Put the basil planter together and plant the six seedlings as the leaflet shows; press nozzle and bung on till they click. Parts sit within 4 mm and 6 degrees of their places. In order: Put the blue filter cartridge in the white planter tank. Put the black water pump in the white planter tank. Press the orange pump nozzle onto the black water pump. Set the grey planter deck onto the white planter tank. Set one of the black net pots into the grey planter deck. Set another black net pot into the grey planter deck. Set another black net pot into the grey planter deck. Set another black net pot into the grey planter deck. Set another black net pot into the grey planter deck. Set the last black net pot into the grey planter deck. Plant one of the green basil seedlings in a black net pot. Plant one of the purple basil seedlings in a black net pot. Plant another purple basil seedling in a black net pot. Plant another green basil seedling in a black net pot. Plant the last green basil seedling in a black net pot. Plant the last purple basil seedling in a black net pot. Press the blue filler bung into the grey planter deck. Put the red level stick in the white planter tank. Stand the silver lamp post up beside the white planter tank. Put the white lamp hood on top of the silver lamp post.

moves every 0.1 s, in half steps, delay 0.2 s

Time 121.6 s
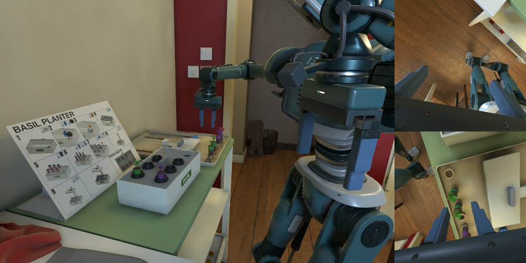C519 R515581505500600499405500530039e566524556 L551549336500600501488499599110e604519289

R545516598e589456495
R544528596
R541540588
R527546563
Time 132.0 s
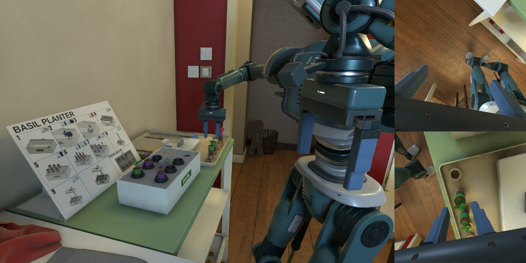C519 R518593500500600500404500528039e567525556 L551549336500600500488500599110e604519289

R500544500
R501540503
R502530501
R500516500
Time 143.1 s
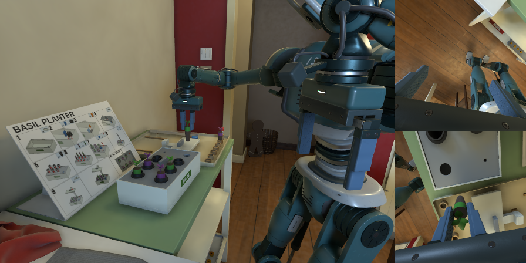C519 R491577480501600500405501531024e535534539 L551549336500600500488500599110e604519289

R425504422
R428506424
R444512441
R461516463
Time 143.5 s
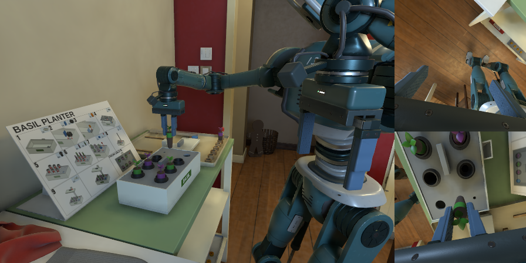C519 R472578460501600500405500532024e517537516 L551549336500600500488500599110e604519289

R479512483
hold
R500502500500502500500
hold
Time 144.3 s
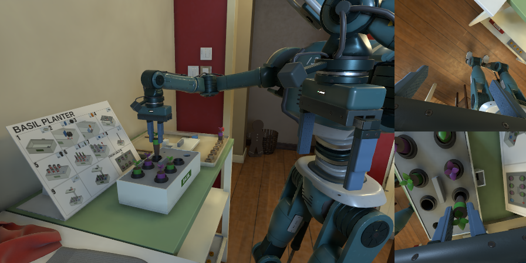C519 R465580453500600501405500533024e514537509 L551549336500600501488500599110e604519289

R499532502
R502538501
R500540500
R500540500
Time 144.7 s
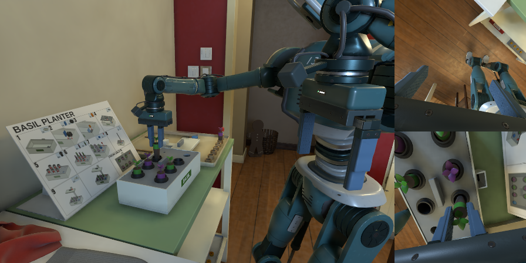C519 R465586453499600500405499533024e514538510 L551549336500600501488500599110e604519289

R500532500
R500524500
R500512500
hold
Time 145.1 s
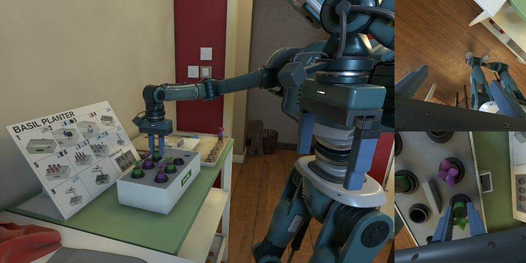C519 R465593453500600500405500532024e515542510 L551549336500600501488500599110e604519289

hold
R500500500500500500511
hold
hold
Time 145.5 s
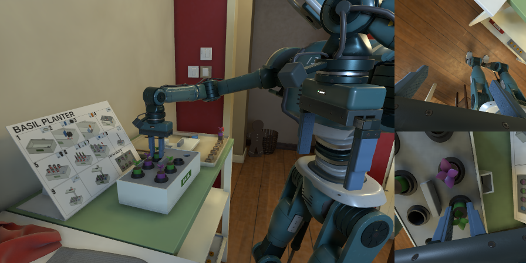C519 R465594453499600500405499532026e515543510 L551549336500600501488500599110e604519289

hold
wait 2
R500476500
R502452501
R505438507
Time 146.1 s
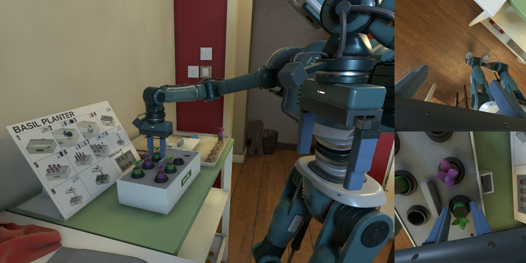C519 R466594453500600500405500532035e515543510 L551549336500600501488500599110e604519289

R513442518
R531460546
R550482574501498498504
R561494588e556490590
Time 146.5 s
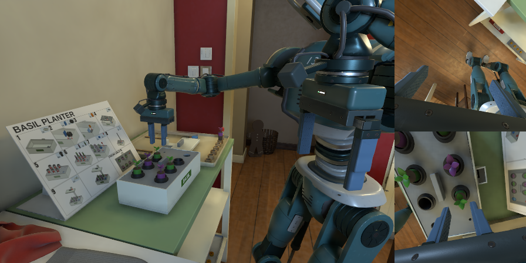C519 R467582456499600500405499532035e515538512 L551549336500600501488499599110e604519289

R563498589
R562500587
R562500587500498500500
R563500589
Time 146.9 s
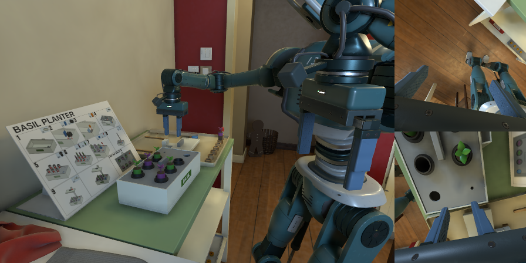C519 R480580474500600500405499532039e526536530 L551549336500600501488499599110e604519289

R561500588
R561500588
R562500587501498498500
R562500587
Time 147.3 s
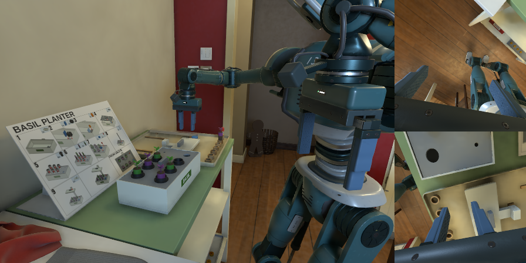C519 R493580493499600500405499531039e543533546 L551549336500600501488499599110e604519289

R563500589
R561500588
R561502588501498498500
R562504587
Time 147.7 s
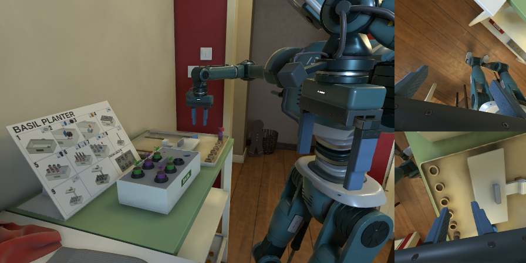C519 R507581512500600500405500530039e565524556 L551549336500600501488499599110e604519289

R561506588e594454500
R562510587500498500500
R560516586
R559528583
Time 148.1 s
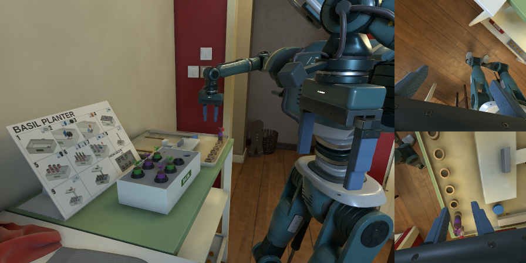C519 R520582531500600500404500529039e586513558 L551549336500600501488500599110e604519289

R552538575
R537546552
R520544528503498499500
R507528513
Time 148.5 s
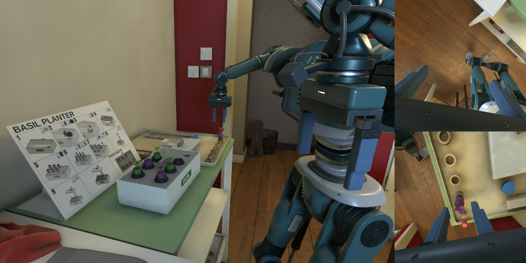C519 R531589547500600499404500529039e600506555 L552549336500600501488500599110e604519289

R503510504
hold
hold
R499512497498502499500
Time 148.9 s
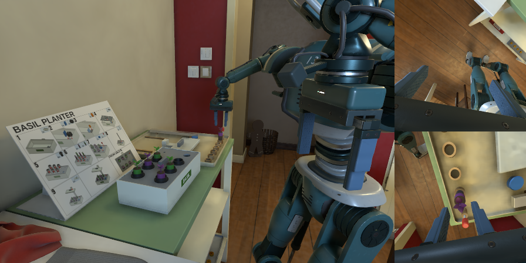C519 R533594550500600500404500528039e600506555 L551549336500600501488500599110e604519289

R499526497
R498540499
R498546499
R500542500e488518505
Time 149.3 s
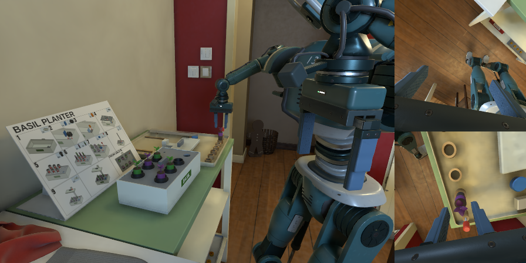C519 R533597549501600499404501529039e599506555 L551549336500600501488500599110e604519289

R500530500e494514504
R500514500e493502501
Re496496500
R500500500
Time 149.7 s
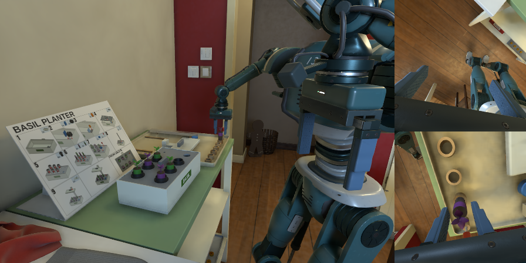C519 R533605549501600499404501529039e596509556 L551549336500600501488500599110e604519289

hold
R500500500499500502482
hold
hold
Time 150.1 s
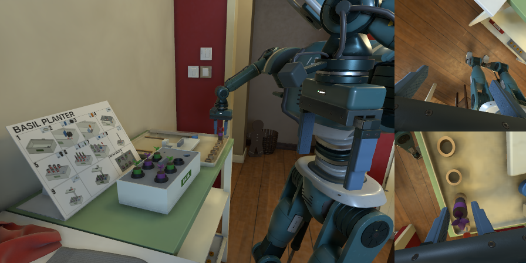C519 R533605549501600499404501529039e595509556 L551549336500600501488500599110e604519289

hold
hold
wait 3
R500484500
R500466500
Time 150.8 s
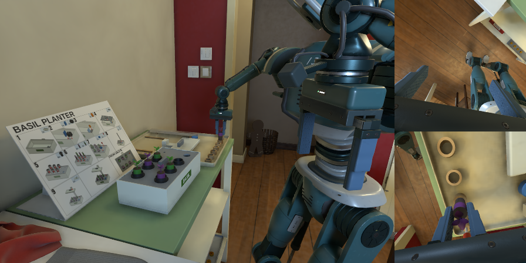C519 R533605549500600499404500529024e595509556 L551549336500600501488500599110e604519289

R497448496
R494438486
R479438456
R465446427501502498500e480518508
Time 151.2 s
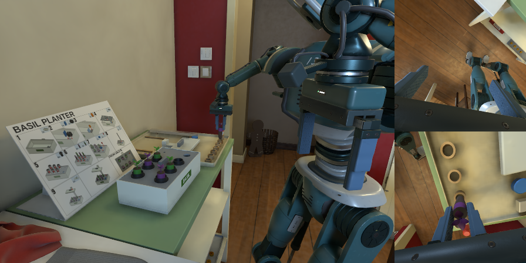C519 R532597549500600499404500529024e598507555 L551549336500600500488500599110e604519289

R455460406
R451472400500502500500
R451480395
R452484398
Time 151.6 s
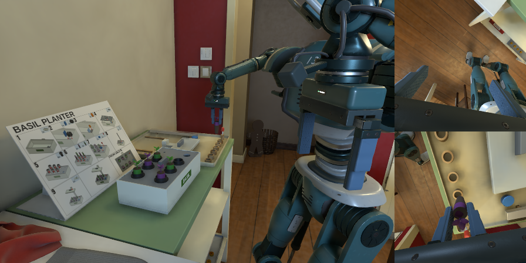C519 R524586530500600500405500530024e591511557 L551549336500600500488500599110e604519289

R451488397
R452492398498502499500
R453492396
R452492398
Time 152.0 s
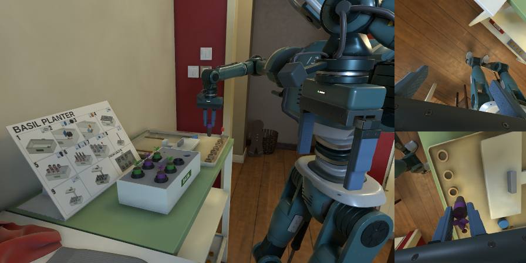C519 R515583511501600500405500530024e576519558 L551549336500600500488500599110e604519289

R451492397
R451492395499502502500e391536446
R451492395e394530434
R452492398e402526427
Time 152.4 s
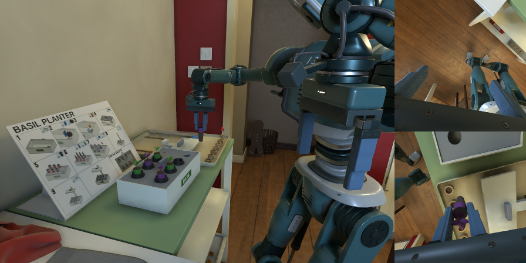C519 R505581489501600500405501531024e552530551 L551549336500600500488500599110e604519289

R453494396
R453494396500502500500
R452494398
R454496404
